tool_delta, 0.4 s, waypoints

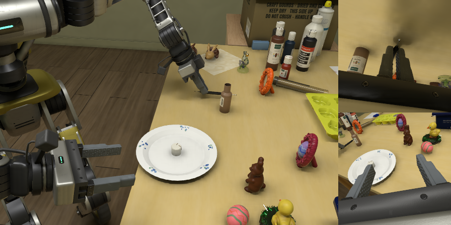R -90 399 387, 88 26 39, 41 0 -91, 75. L 115 510 836, 52 85 -8, 13 1 99, 8. Camera 541, 0 59 81, 100 0 0

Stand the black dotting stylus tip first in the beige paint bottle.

R500500500500500500500 L453485445506530470493
